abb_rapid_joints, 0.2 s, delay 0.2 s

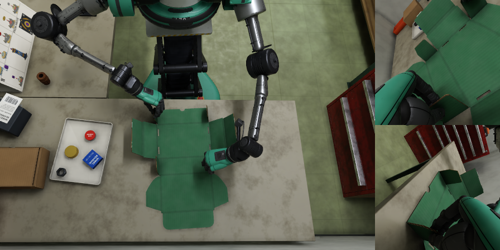R joints 31 69 -46 133 66 -45 -44, 392 -124 60, 42 0 -91, 1 100 0, 0, tips 16 40 124, 21 52 125, 5 52 125, -12 50 122, -28 49 110. L joints 66 18 -44 53 79 -78 -73, 620 91 57, 9 0 -100, 1 100 0, 0, tips 14 -42 123, 17 -54 125, 4 -54 126, -13 -49 122, -27 -51 109. Torso joints 235. Base. Camera 831 -54 1111, -33 5 -94, 7 100 3
T_ROB_R: MoveAbsJ [31.4,68.6,-46.5,133.2,65.5,-45.3,-43.5], vmax, fine, tool0;
T_ROB_R: g_MoveTo 0.0;
T_ROB_R: Set_thumb [15.7,39.8,123.9];
T_ROB_R: Set_index [21.2,52.1,125.4];
T_ROB_R: Set_middle [5.1,51.7,124.8];
T_ROB_R: Set_ring [-12.5,50.0,121.9];
T_ROB_R: Set_little [-27.7,48.9,109.5];
T_ROB_L: MoveAbsJ [66.0,17.9,-44.4,53.2,79.0,-78.5,-73.5], vmax, fine, tool0;
T_ROB_L: g_MoveTo 0.0;
T_ROB_L: Set_thumb [14.1,-42.1,123.5];
T_ROB_L: Set_index [17.4,-53.7,125.1];
T_ROB_L: Set_middle [4.0,-54.4,125.6];
T_ROB_L: Set_ring [-12.9,-49.0,121.9];
T_ROB_L: Set_little [-27.2,-50.8,109.3];
Set_torso [235.1];
Set_base [0.0,0.0,0.0];

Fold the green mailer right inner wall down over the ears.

T_ROB_R: MoveAbsJ [39.6,60.5,-46.6,123.1,80.5,-59.9,-45.8], vmax, fine, tool0;
T_ROB_R: Set_thumb [19.3,73.3,106.2];
T_ROB_R: Set_index [19.0,33.8,117.3];
T_ROB_R: Set_middle [5.1,43.3,119.7];
T_ROB_R: Set_ring [-11.8,43.8,119.2];
T_ROB_R: Set_little [-27.7,48.8,109.5];
T_ROB_L: MoveAbsJ [58.3,27.4,-44.9,73.3,76.5,-68.8,-71.3], vmax, fine, tool0;
T_ROB_L: Set_thumb [20.0,-72.6,106.6];
T_ROB_L: Set_index [19.2,-34.4,116.6];
T_ROB_L: Set_middle [4.7,-42.0,119.8];
T_ROB_L: Set_ring [-12.7,-47.1,121.8];
T_ROB_L: Set_little [-27.2,-49.3,109.3];
Set_base [-0.1,0.0,0.0];
